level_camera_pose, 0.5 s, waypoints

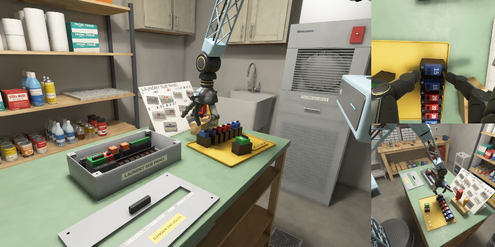R 93 306 951, -2 100 2, -63 -3 78, 51, tips 0 -38 176, 30 125 157, 0 35 178, -30 122 159. Camera 424, 0 31 95, 100 -1 0
R523576488498600502437497578051t500500500i500500500m500500500r500500500

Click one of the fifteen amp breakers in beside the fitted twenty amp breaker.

R524586488498600502437497578051i500499501r500504497
